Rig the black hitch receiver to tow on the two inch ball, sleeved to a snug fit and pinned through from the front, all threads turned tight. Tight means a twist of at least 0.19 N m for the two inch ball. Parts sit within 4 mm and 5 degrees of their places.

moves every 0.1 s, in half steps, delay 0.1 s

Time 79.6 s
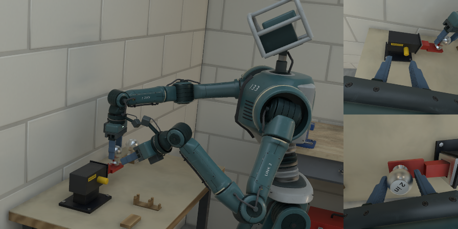C514 R463657695500600499489499401052e521600744 L479637630429557542550499586040e574654595

R500500498500606500500
R500500498500618498500
R500500498500620498500
R499500496501618498500
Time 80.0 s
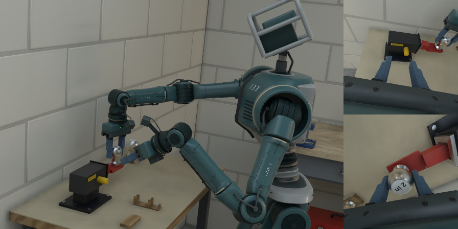C514 R463657696500600498426499433050e521601744 L479637630429557542550499586040e574654595

R499500496501618498500
R499500496500618498500e501508496
R499500496500618500500
R499500496500618500500
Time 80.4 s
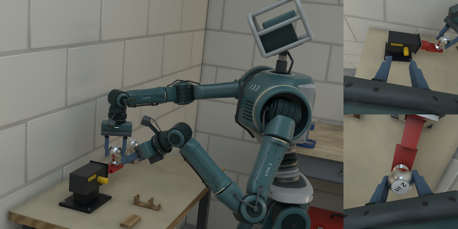C514 R463657696500600499400501509050e521602743 L479637630429557542550499586040e574654595

R499500496500620500500
R499500496500620500500
R497500497502618500500
R497500497502618500500
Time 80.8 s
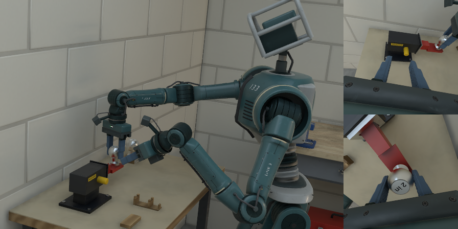C514 R463657696501600498440502580050e521603743 L479637630429557542550499586040e574654595

R497500497504618499500e504510493
R500502498502618500500
R500502498502618500500
R500502498502618500500
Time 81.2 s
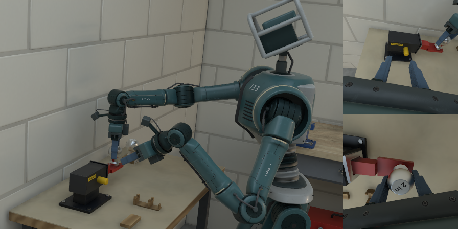C514 R463657695500600498519502598050e522605743 L479637630429557542550499586040e573654595

R500500498503620497500
R500502498503618497500
R500502498501618498500
R500502498501618498500
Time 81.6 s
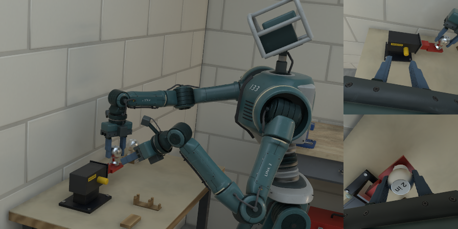C514 R462657695499600499585501552050e522606743 L479637630429557542550499586040e573654595

R500500498500620498500
R500500498500612498500e504512491
R500500498500572498500
R500500498500528500500
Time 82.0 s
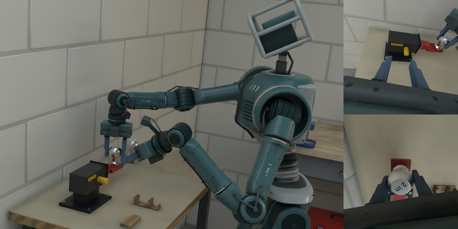C514 R462657695500600499597500476050e522608741 L479637630429557542550499586040e574654595

R500500498500506500500
hold
R500500498500492500510
R500500498500454500508
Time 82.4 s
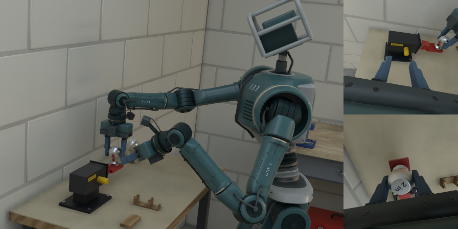C514 R462657695500600499596499471050e522608741 L479637630429557542550499586040e574654595

R500500498500412500500
R500500502499388502500
R500500502499384502500
R500500502500384502500
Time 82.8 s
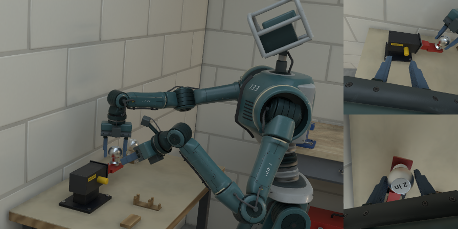C514 R463657695500600499595501532058e522607742 L479637630429557542550499586040e574654595

R500500500500384502500
R500500500500382500500
R500500500498384500500
R500500500499384502500
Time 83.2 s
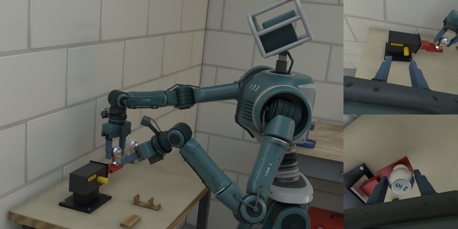C514 R463657695500600499540501592058e522605742 L479637630429557542550499586040e574654595

R500500500499384502500
R500500500500382502500
R500500500500384500500
R500500500500384500500
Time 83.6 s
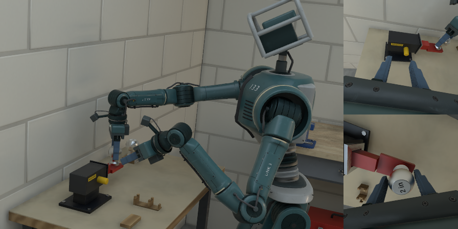C514 R463657695500600499459501591058e521603743 L479637630429557542550499586040e574654595

R500498500499384502500
R498498500499382502500
R498500500500382502500
R500500498500384502500
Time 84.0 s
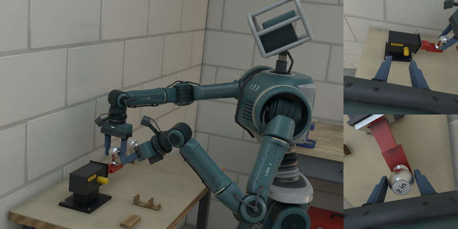C514 R462657695500600499405501531058e521602743 L479637630429557542550499586040e574654595

R502500500500384500500e500500498
R500500502500384500500
R500502500500384500500
R500500500499384502500
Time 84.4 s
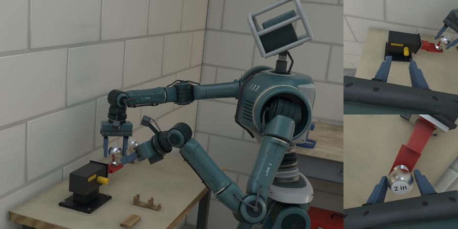C514 R463657695500600499413500450058e521601743 L479637630429557542550499586040e574654595

R500500500499384502500
R500500500500382502500
R500500498500398500487
R500500500500476500500
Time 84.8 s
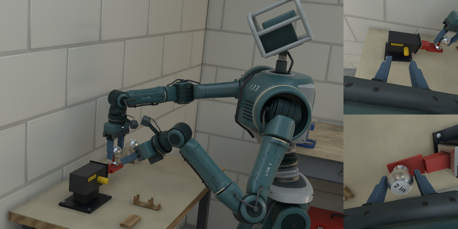C514 R463657695500600499478499402058e521600744 L479637630429557542550499586040e574654595

R500500500500560500500
R501500498500606498500
R501500498500616498500
R501500498500618498500e499510496
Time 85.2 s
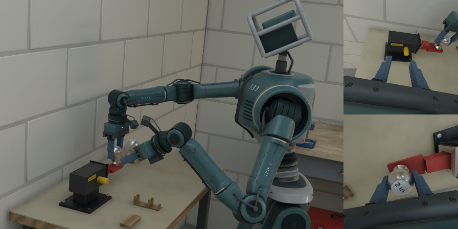C514 R463657696500600499441499419050e521601744 L479637630429557542550499586040e574654596

R500500498501618498500
R500500498501618498500
R500500498502616500500
R500500498500616500500
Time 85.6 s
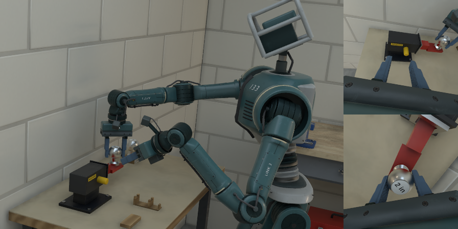C514 R463657696500600499401500490050e521602743 L479637630429557542550499586040e574654595

R499500496500616500500
R499500496500618500500
R499500496500618500500
R500500498500616500500
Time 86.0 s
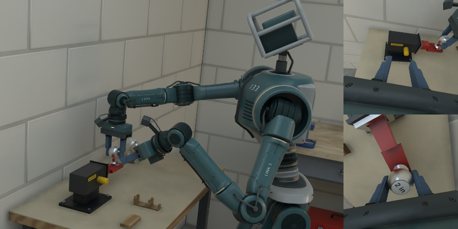C514 R463657696501600499426501567050e521603743 L479637630429557542550499586040e574654595

R500500498502616500500e503512497
R500500498502616500500
R500500498502616500500
R500500498502616500500
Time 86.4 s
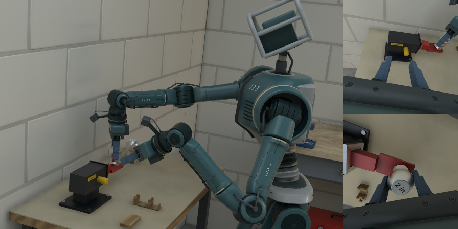C514 R463657695501600498499502600050e522605743 L479637630429557542550499586040e574654595

R500500498504618499500
R500500498503618497500
R500500498501618498500
R500502500501616498500
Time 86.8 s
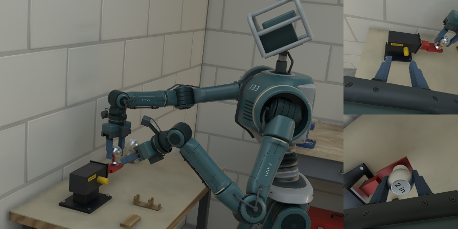C514 R462657695500600498574501568050e522606742 L479637630429557542550499586040e574654595

R502502500501616498500
R501500498501616498500
R501500498501610498500e504512489
R501500498500570498500
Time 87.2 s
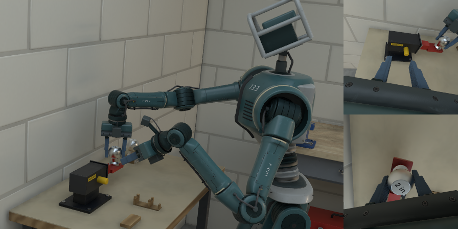C514 R462658696500600499600500491050e522608742 L479637630429557542550499586040e574654595

R500500498500528500500
hold
hold
R500500498500452500510
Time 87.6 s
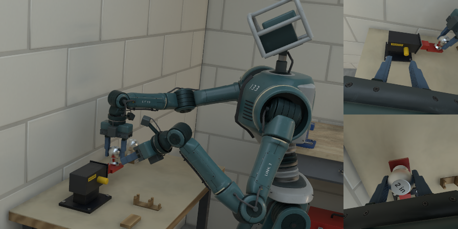C514 R462658696500600499595500470050e522608741 L479637630429557542550499586040e574654595

R500500498500406500508
R500500500499384502500
R500500502499384502500
R500498502500384502500
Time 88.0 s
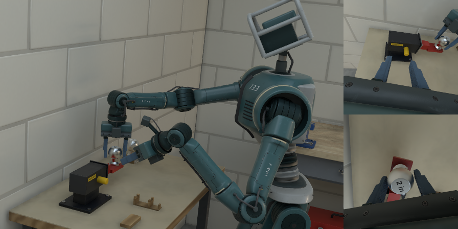C514 R463658695500600498595500532058e522607742 L479637630429557542550499586040e574654595

R500498500500384502500
R500500500500384500500
R500500500498384500500
R498500500499382502500
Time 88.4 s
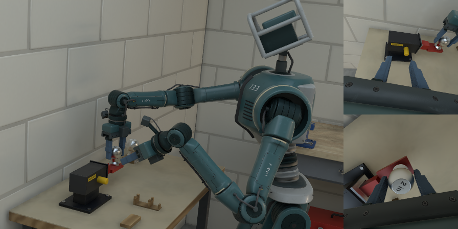C514 R463658695500600499540501591058e522605742 L479637630429557542550499586040e574654595

R498500500499382502500
R500500500500384502500
R500500500500384502500
R500500500500384502500
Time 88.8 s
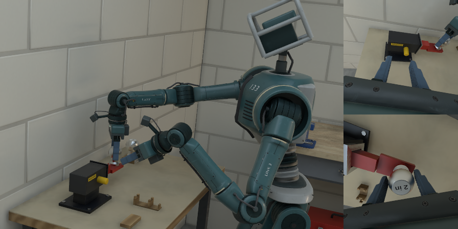C514 R463658695500600499459501591058e521603743 L479637630429557542550499586040e574654595

R500500500500398500483
R500500500500476500500
R500500500500560500500
R500500500500606498500e503512497
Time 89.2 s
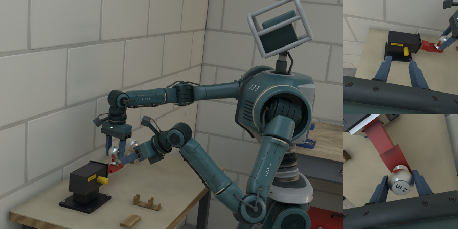C514 R462658695500600499426501567050e521603743 L479637630429557542550499586040e574654595

R500500500500616498500
R502500500502618500500
R502500500502618500500
R500500498502618500500
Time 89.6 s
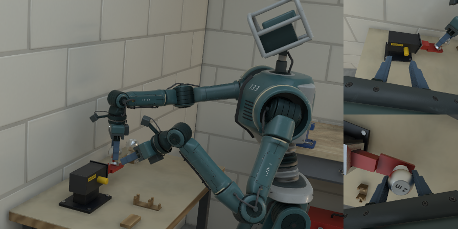C514 R463658695500600498499502600050e522605743 L479637630429557542550499586040e574654595

R500500498501612498500
R500500498501584498500
R500500498502554500500
R500500498502536500500
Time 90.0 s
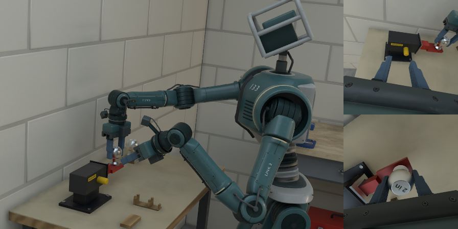C514 R463657695500600498563502578050e522606743 L479637630429557542550499586040e574654595

R500500498501534498500
R500500498501534498500
R500502498501534498500
R500502498501534498500
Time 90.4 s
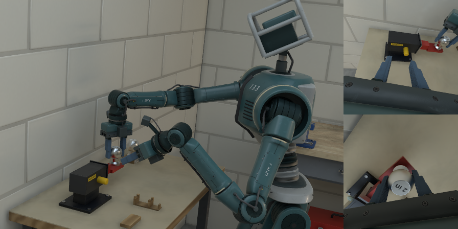C514 R463657696500600498580501560050e522606743 L479637630429557542550499586040e574654595

R500502498501534498500
R500502498501534498500
R500502498501534498500
R500502498501534498500
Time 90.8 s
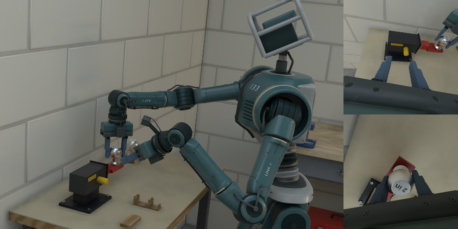C514 R463657696500600498592501539050e522606743 L479637630429557542550499586040e574654595

R500502498501534498500
R500502498500526498500
R500502498500518498500
R499500496500514498500
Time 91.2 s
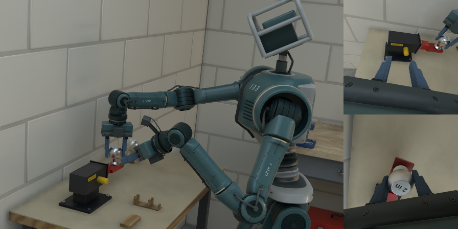C514 R463658696499600498598501521050e522607743 L479637630429557542550499586040e574654595

R500500500500500500500
hold
hold
hold
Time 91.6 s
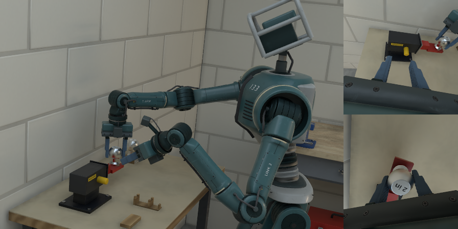C514 R463658696500600498598500520050e522607743 L479637630429557542550499586040e574654595

hold
R498500499
R495500497
hold
R495500495
R495500495
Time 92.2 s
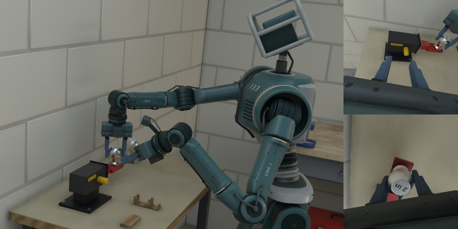C514 R463658696500600499598500521050e522607742 L479637630429557542550499586040e574654595

hold
hold
R500500498500500500500
hold
hold
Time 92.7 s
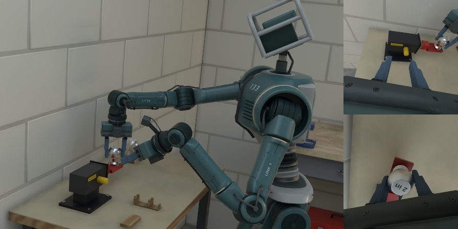C514 R462658696500600499598500521050e522606742 L479637630429557542550499586040e574654595

hold
R500500500
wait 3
R500500500500500500516
hold
hold
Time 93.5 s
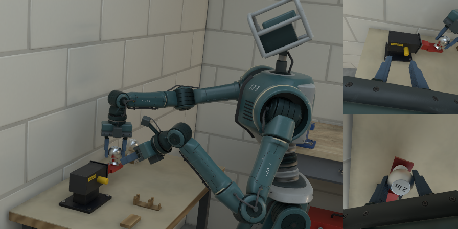C514 R462658696500600499598501521060e522606742 L479637630429557542550499586040e574654595

hold
R500500500500500500519
R500494498
R497486497
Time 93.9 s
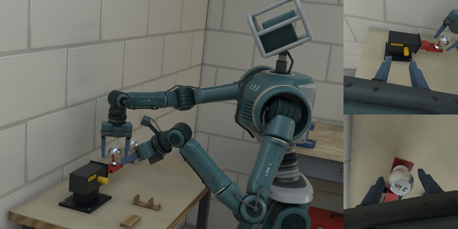C514 R462657696500600499598500521083e522606742 L479637630429557542550499586040e574654595

R497468495
R501450498
R511434502
R523428509
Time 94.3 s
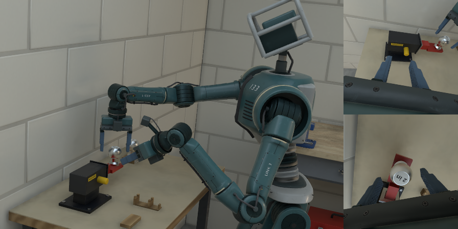C514 R463648695500600499598501521085e521602743 L479637630429557542550499586040e574654595

R539426515
R554428520e503484563
R561434523498502500500e502472569
R559444523e503460565
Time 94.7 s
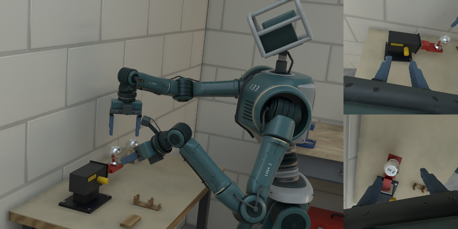C514 R473633699499600498598502521085e521598755 L479637630429557542550499586040e574654595

R550458519500500498500e506464552
R534472513e506474534
R518486506e501480514
R507496503e502492508
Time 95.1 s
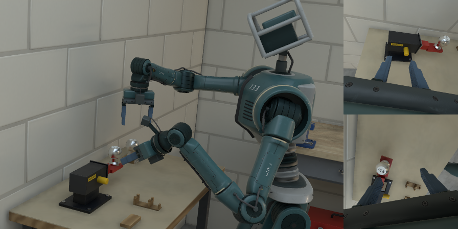C514 R480627702499600498598501521085e522592763 L479637630429557542550499586040e574654595

hold
hold
hold
hold
